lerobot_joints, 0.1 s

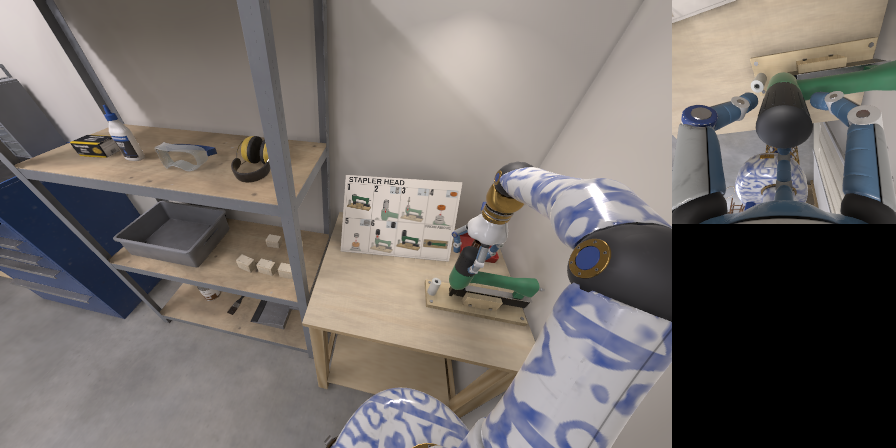R joints 20 27 21 85 -11 69 126, 554 -48 212, 0 -1 -100, -54 -84 1, 68, tips 0 -42 147, 37 21 147, -36 21 146. Torso joints 461. Head 18 42. Camera 20 177 732, 71 23 -67, 31 -95 0
{"j1.pos": 20.5, "j2.pos": 27.4, "j3.pos": 21.4, "j4.pos": 85.3, "j5.pos": -10.8, "j6.pos": 69.2, "j7.pos": 125.5, "grip.pos": 48, "thumb_x.pos": 0.0, "thumb_y.pos": -41.6, "thumb_z.pos": 146.6, "index_x.pos": 36.6, "index_y.pos": 20.9, "index_z.pos": 146.7, "middle_x.pos": -36.1, "middle_y.pos": 20.9, "middle_z.pos": 146.2, "t1.pos": 460.9, "pan.pos": 18.1, "tilt.pos": 42.0}

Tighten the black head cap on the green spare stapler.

{"j1.pos": 23.9, "j2.pos": 28.2, "j3.pos": 26.1, "j4.pos": 85.0, "j5.pos": -12.8, "j6.pos": 69.7, "j7.pos": 99.4, "grip.pos": 48, "thumb_x.pos": 0.0, "thumb_y.pos": -41.6, "thumb_z.pos": 146.6, "index_x.pos": 36.5, "index_y.pos": 20.8, "index_z.pos": 146.8, "middle_x.pos": -36.3, "middle_y.pos": 21.1, "middle_z.pos": 146.2, "t1.pos": 460.9, "pan.pos": 18.1, "tilt.pos": 42.0}
